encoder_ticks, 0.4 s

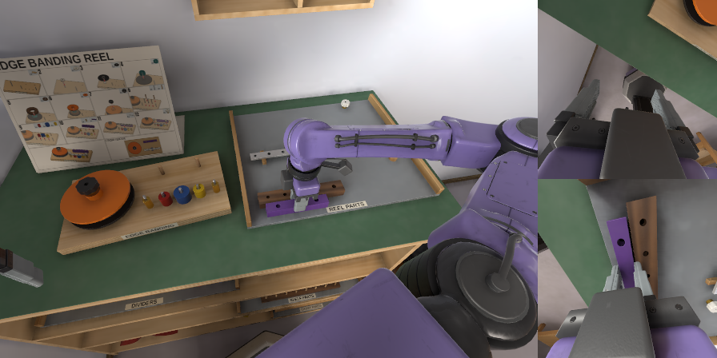R joints 94 81 78 132 -64 -100 13, 375 -283 843, 0 0 -100, 94 -35 0, 25. L joints 165 -12 -11 120 35 -57 -6, 428 277 950, 0 0 -100, 0 -100 0, 94. Torso joints 676. Base. Head -31 52. Camera 114 -38 1384, 52 -32 -79, -52 -85 0
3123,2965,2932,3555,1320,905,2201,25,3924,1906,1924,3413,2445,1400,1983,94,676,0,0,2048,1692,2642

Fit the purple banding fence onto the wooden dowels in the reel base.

3176,2971,2956,3560,1410,835,2230,0,3924,1907,1923,3414,2445,1401,1982,94,676,0,0,2048,1690,2642
